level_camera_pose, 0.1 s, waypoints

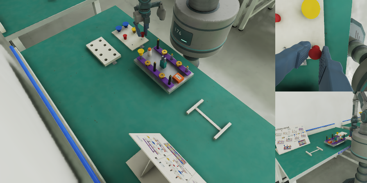R 14 786 927, 0 100 0, 94 0 33, 23. Base. Camera 1652, -3 84 54, 100 3 0
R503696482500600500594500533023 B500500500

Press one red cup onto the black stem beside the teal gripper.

R504692480500600500595500532000 B500499500
